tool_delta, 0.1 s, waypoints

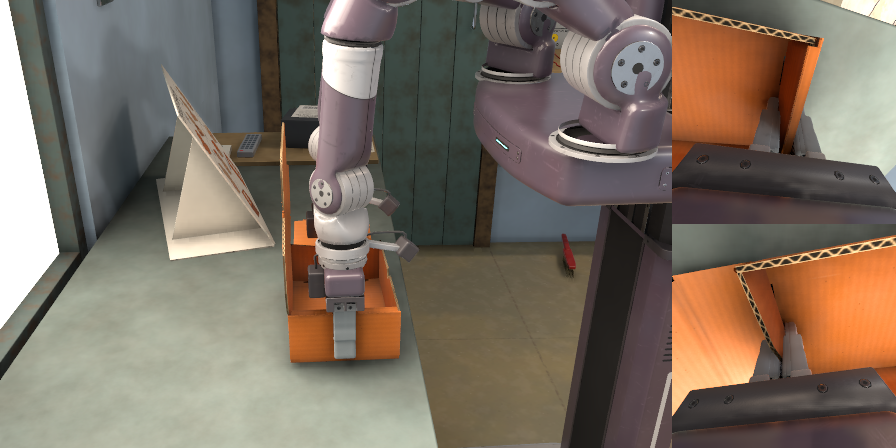R -5 559 993, 0 100 -2, 8 -2 -100, 6. L 7 543 774, 1 99 -10, 5 -10 -99, 15. Base. Camera 574, 0 42 91, 100 1 0

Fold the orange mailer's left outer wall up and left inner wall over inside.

R502497508503501500494 L500503510498500500495 B500501500
